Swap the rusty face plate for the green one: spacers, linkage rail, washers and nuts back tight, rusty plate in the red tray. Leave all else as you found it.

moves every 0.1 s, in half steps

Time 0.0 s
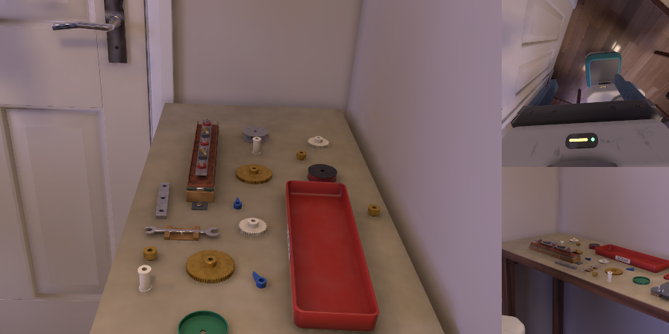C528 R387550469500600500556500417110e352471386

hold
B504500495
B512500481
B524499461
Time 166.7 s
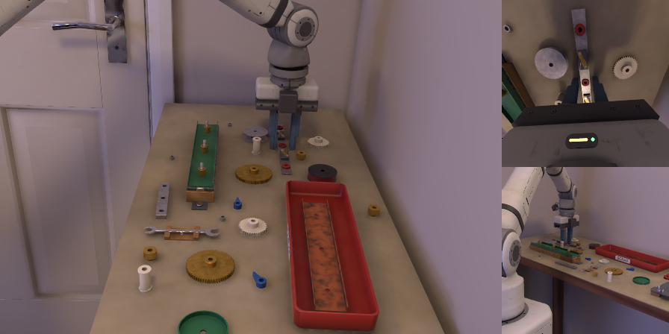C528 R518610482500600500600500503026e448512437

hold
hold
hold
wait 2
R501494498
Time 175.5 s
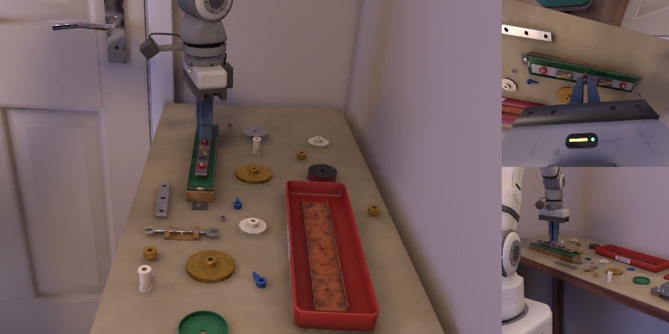C528 R483596461501600500468500595007e420483420

R502506501
R500508500
R500506500
hold
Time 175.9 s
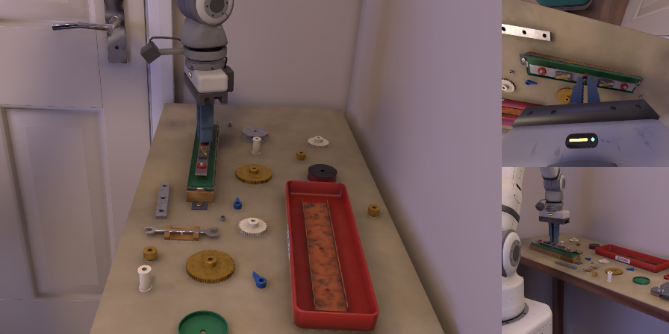C528 R483598461501600500468500595007e421484420

hold
R500502500501550503500
R498502499501600503500
R498502499500622500500
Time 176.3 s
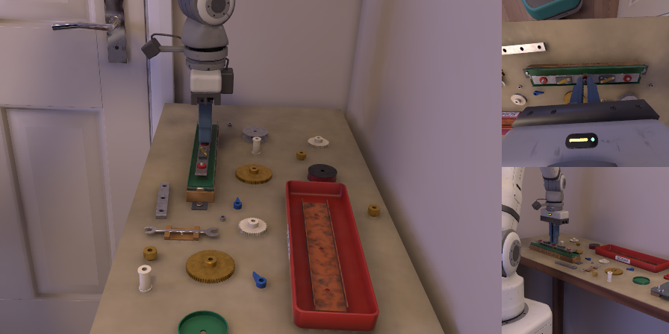C528 R483598461500600500502500600007e421484420

R497502501500622500500
R497502501500624500500
R497502501500624500500
R499502502502624501500
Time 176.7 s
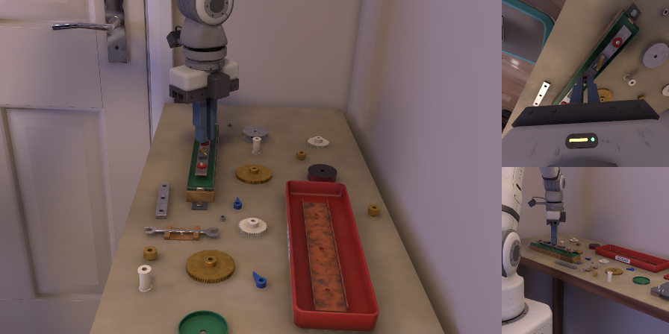C528 R483598461501600500579500562007e421484420

R499502502502624501500
R499502502501624503500
R499502502501624503500
R499502502500624500500
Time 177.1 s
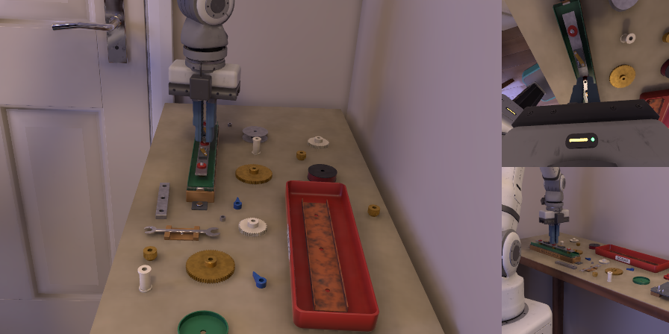C528 R483598461500600500599500489007e421484420

R499502502500624500500
R499502502500624500500
R500502500502624501500
R500502500502624501500
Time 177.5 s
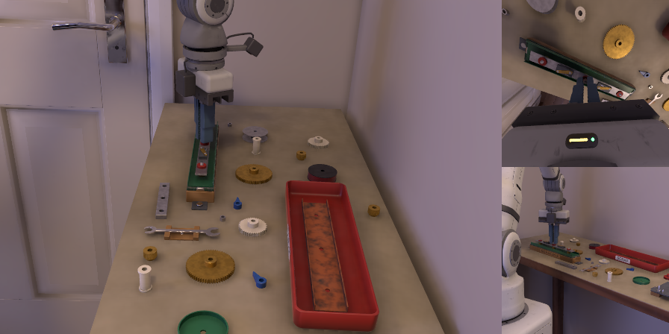C528 R483598461500600500544500410007e421484420

R500502500500624500500
R500500500500624500500
R500500500500624500500
R500498500500624500500
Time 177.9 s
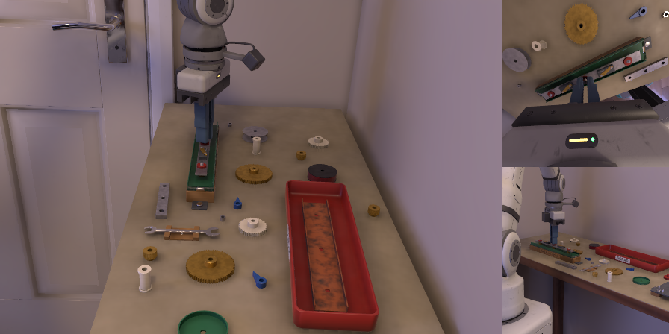C528 R483598461500600500457500410007e421484420

R500498500500624500500
R500498500500624500500
R500498500500624500500
R500498500500624500500
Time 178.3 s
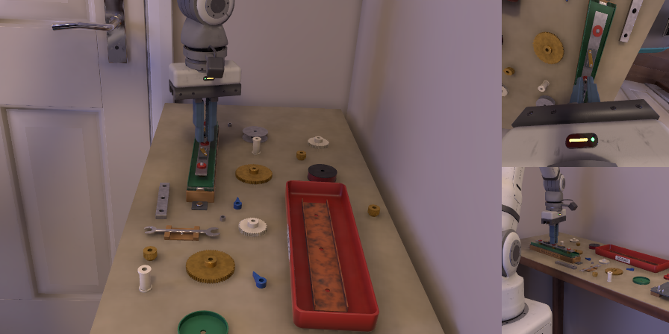C528 R483598461500600500403500477007e421484421

R500498500500624500500
R498498499500624500500
R498496499500616500500
R498496499500574500500
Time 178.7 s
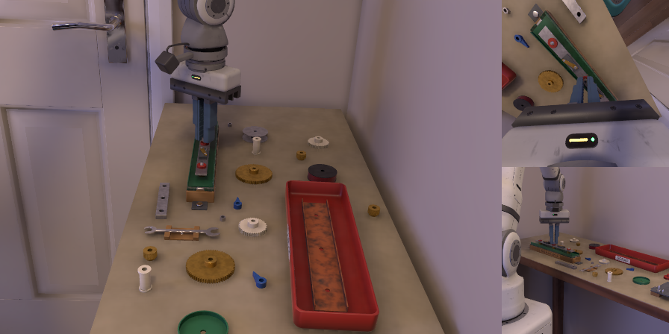C528 R483598461500600500420500560007e421484420

R498496499500528500500
hold
R498496499500500500500
R498498499
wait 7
R500498500500500500510
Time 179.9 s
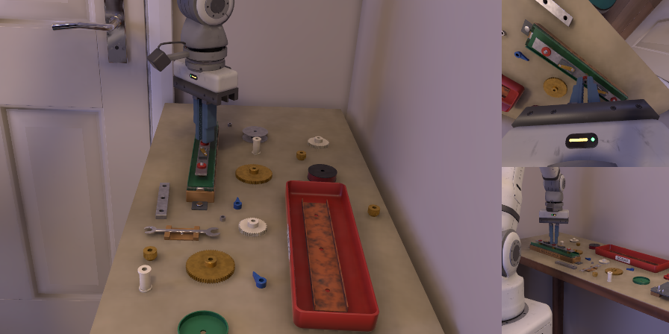C528 R483598461500600500428500570007e421484420

R498498499500494500506
R498498499500484500500
R498498499500462500500
R500498500500438500500
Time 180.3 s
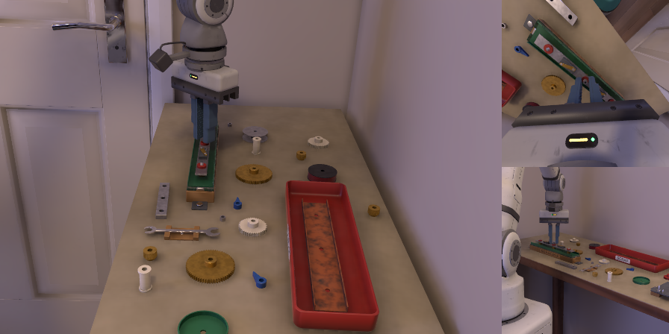C528 R483598461500600500420500560013e421484420

R500500500500412500500
R500500500500394500500
R500500500500386500500
R500500500500384500500
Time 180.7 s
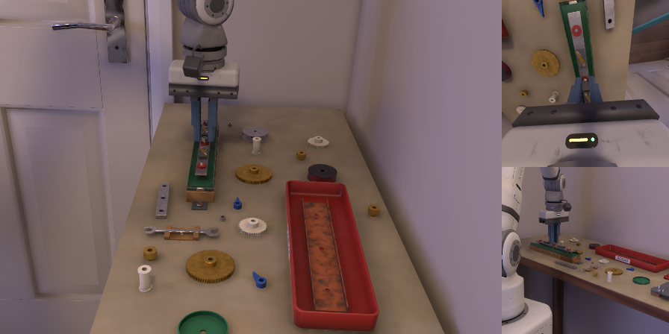C528 R483598461500600500400500493013e421484420

R500500500500382500500
R500500500500382500500
R500500500500382500500
R500500500500382500500
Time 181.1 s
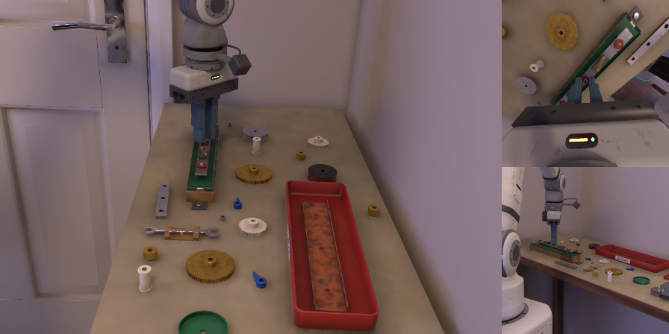C528 R483598461500600500440500420013e421484420

R500498500500382500500
R500498500500384500500
R500500500500384500500
R500500500500382500500
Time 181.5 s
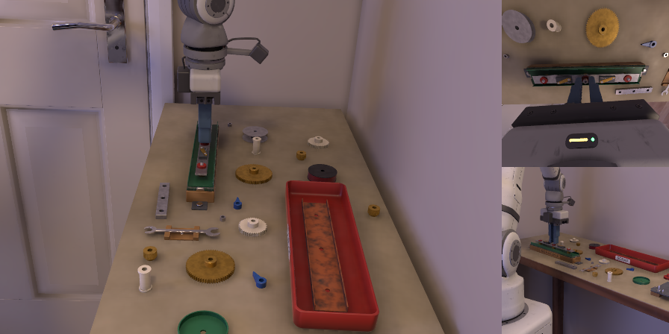C528 R483598461500600500520500402013e421484420

R500500500500382500500
R498500499501382498500
R498500499501382498500
R500500500500382500500
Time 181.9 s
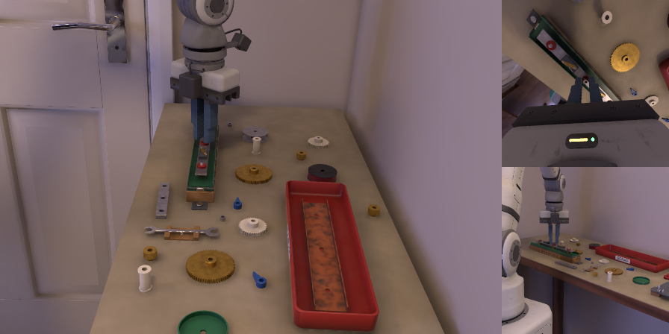C528 R483598461500600500587500451013e421484420

R502500501498384499500
R500500500498384499500
R498498499500382500500
R500500500500382500500
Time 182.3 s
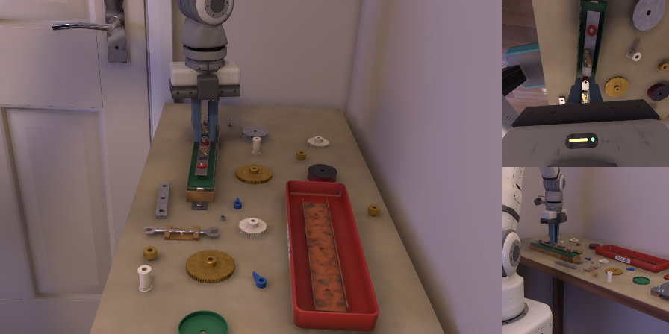C528 R483598461500600500595500533013e421484420

R500500500500382500500
R500500500500382500500
R500500500500384500500
R500500500500392500500
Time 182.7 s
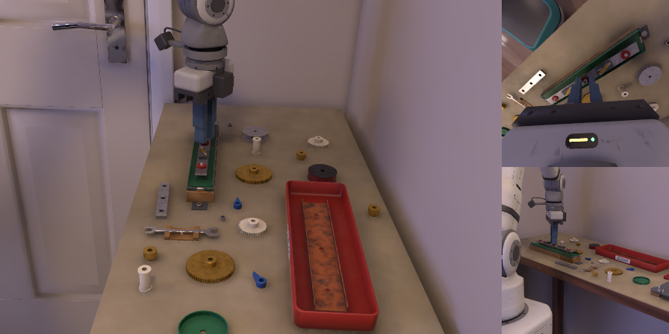C528 R483598461500600500538500592013e421484421

R500500500500430500500
R500498500501472498500
hold
R498500499
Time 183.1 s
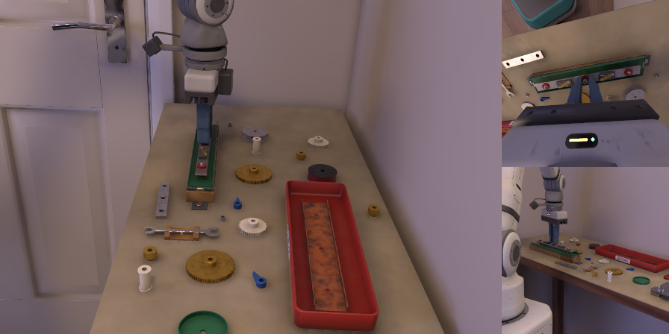C528 R483598461500600500507500600013e421484420

R500500500500502500487
R500500500500506500500
R500500500500516500500
R500500500500538500500
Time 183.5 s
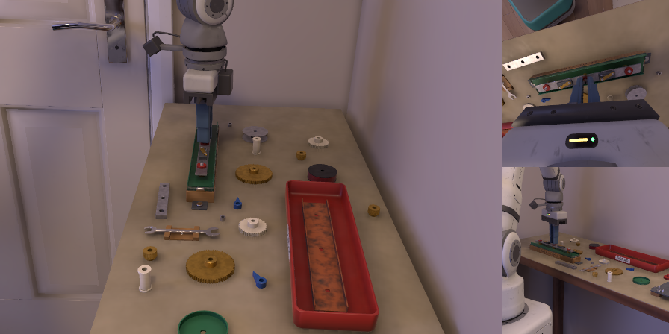C528 R483598461500600500513500599007e421484420

R500500500501562503500
R500500500502588501500
R500500500500606500500
R500500500500614500500
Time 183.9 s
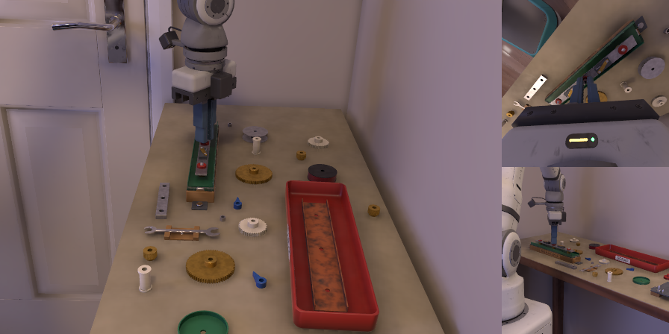C528 R483598461500600500558500582007e421484420

R500500500500616500500
R500500500500618500500
R500500500500618500500
R500500500500618500500
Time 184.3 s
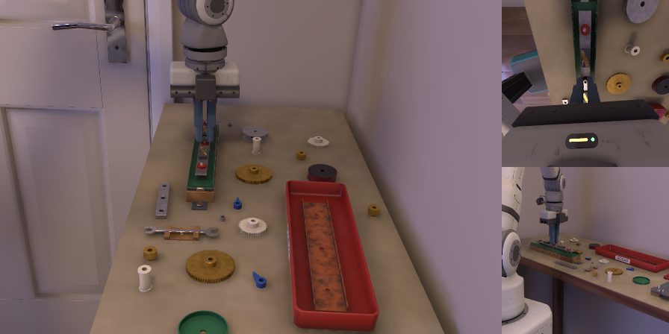C528 R483598461500600500600500501007e421484420

R500500500500618500500
R500500500500618500500
R500500500502616501500
R500500500502616501500
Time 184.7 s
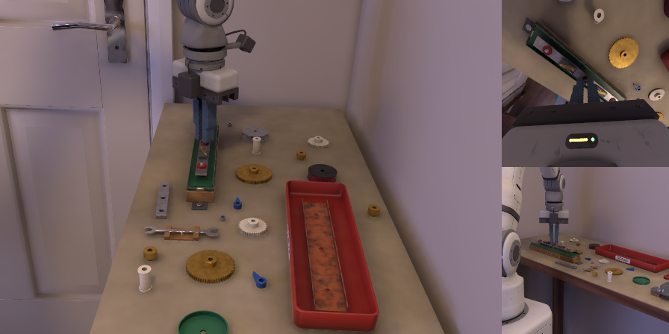C528 R483598461500600500567500425007e421484420

R500500500500618500500
R500500500500618500500
R500500500500618500500
R500500500502618501500
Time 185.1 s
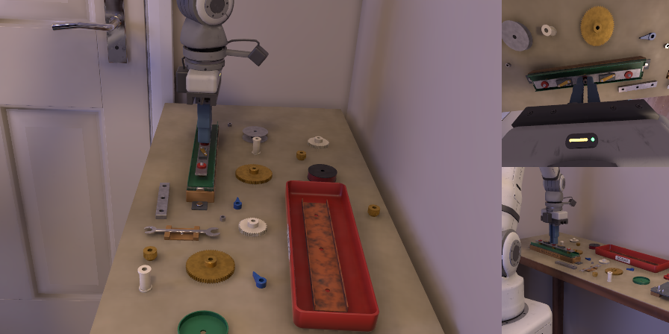C528 R483598461500600500488500401007e421484420

R500500500502616501500
R500500500500616500500
R500500500500618500500
R500500500500618500500
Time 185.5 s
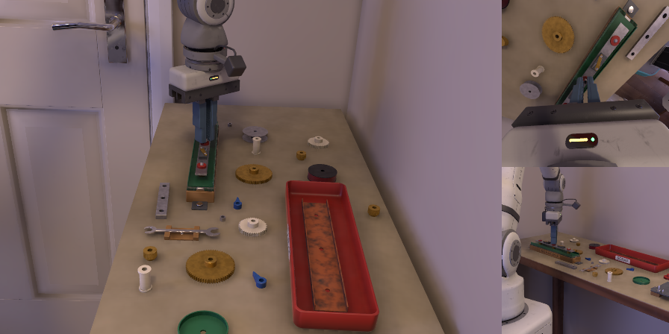C528 R483598461500600500418500443007e421484420

R500500500500618500500
R500500500500618500500
R500500500500618500500
R500500500500616500500
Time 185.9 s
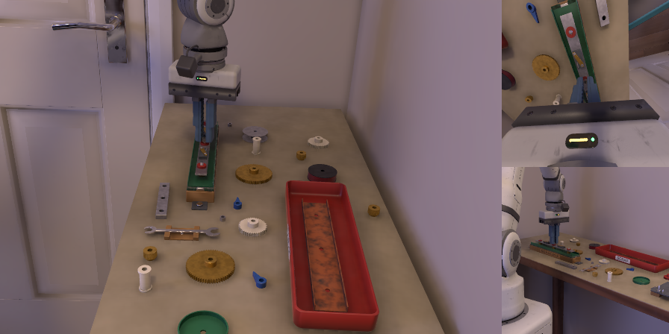C528 R483598461500600500403500525007e421484420

R500500500500610500500
R500500500500570500500
R500500500500528500500
hold
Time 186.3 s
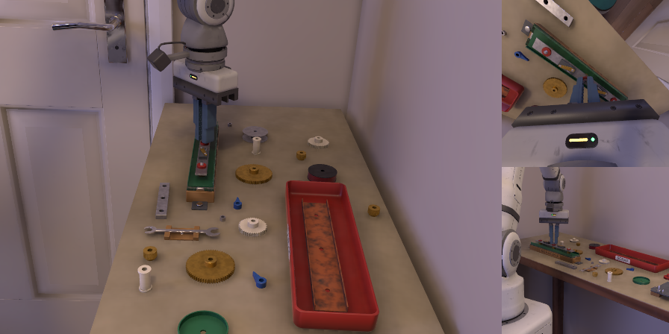C528 R483598461500600500429500570007e421484420

hold
R500500500500494500510
R500500500500484500506
R500500500500462500500
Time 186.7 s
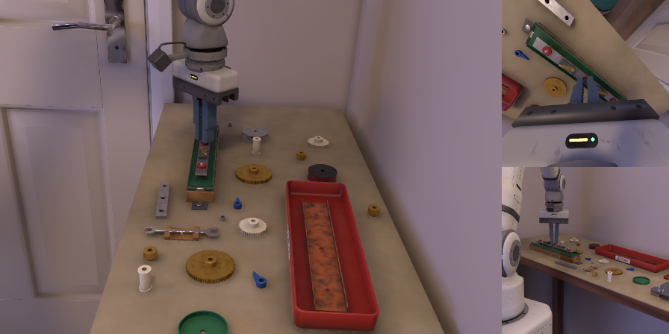C528 R483598461500600500425500567010e421484421

R500500500500438500500
R500500500500412500500
R498500499500394500500
R498500499500386500500
